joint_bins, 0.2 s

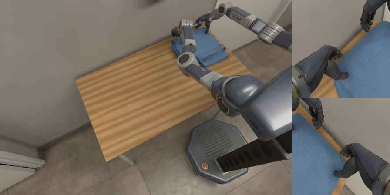R joints 6 69 -47 21 54 -50 -13, 741 -132 855, -5 3 -100, 94 33 -3, 65, tips 15 5 124, 21 86 125, 4 85 125, -13 86 122, -28 88 109. L joints 0 70 -66 26 52 -48 20, 729 46 856, -4 -5 -100, -99 16 3, 63, tips 15 -7 124, 21 -85 126, 4 -85 126, -13 -86 122, -27 -88 109. Torso joints 587. Base. Camera -60 575 1794, 44 -12 -89, -39 -92 -7

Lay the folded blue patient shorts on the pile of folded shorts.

127 129 128 127 128 128 128 166 128 128 128 128 128 128 128 128 128 128 128 128 128 128 128 128 128 128 128 128 128 128 165 128 128 128 128 128 128 128 128 128 128 128 128 128 128 128 128 128 128 128
